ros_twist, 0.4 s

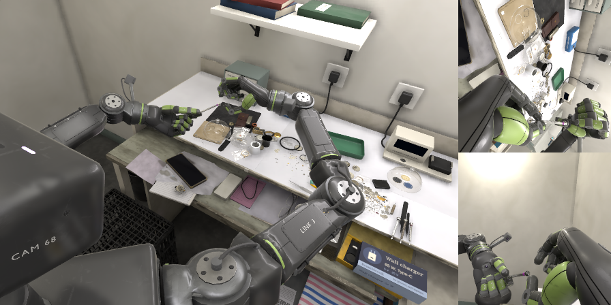R 545 -343 1127, 14 85 -50, 63 32 71, 8, tips 17 30 106, 18 63 108, 6 44 74, -10 41 66, -22 39 59. L 544 -273 1095, -32 -90 28, -34 39 86, 0, tips 16 -38 125, 16 -53 126, 6 -44 68, -10 -41 61, -21 -40 55. Camera -110 -171 1544, 71 -23 -67, -25 -97 7

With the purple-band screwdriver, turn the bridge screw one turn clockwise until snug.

right_twist: {linear: {x: -0.005, y: 0.008, z: -0.008}, angular: {x: -0.04, y: -0.03, z: -0.06}}
right_gripper: {position: 0.007}
right_thumb: {thumb_x: 0.000, thumb_y: 0.007, thumb_z: -0.003}
right_index: {index_x: -0.002, index_y: -0.003, index_z: -0.002}
right_middle: {middle_x: 0.000, middle_y: 0.000, middle_z: 0.000}
right_ring: {ring_x: 0.000, ring_y: 0.000, ring_z: 0.000}
right_little: {little_x: 0.000, little_y: 0.000, little_z: 0.000}
left_twist: {linear: {x: -0.001, y: 0.000, z: 0.001}, angular: {x: 0.00, y: 0.00, z: 0.00}}
left_gripper: {position: 0.000}
left_thumb: {thumb_x: 0.000, thumb_y: 0.000, thumb_z: 0.000}
left_index: {index_x: 0.000, index_y: 0.000, index_z: 0.000}
left_middle: {middle_x: 0.000, middle_y: 0.000, middle_z: 0.000}
left_ring: {ring_x: 0.000, ring_y: 0.000, ring_z: 0.000}
left_little: {little_x: 0.000, little_y: 0.000, little_z: 0.000}
